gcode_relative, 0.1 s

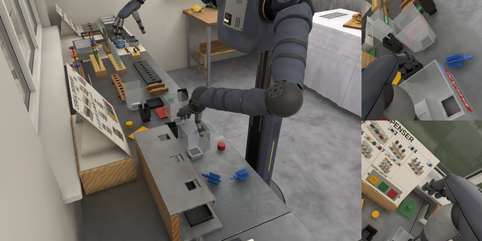R 427 -328 459, 0 0 -100, 100 0 0, 96, tips 15 -12 123, 21 106 124, 4 106 125, -13 107 122, -28 104 102. L 327 43 149, 0 0 -100, 9 100 0, 96, tips 15 22 117, 21 -117 117, 4 -118 118, -12 -117 115, -28 -115 95. Base. Camera 787 873 819, -36 -75 -56, -89 46 -5

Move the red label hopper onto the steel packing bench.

T2 G91 G1 X-0.1 Y0.3 Z-1.7
T2 M100 (middle) 0.0 1.0 1.2
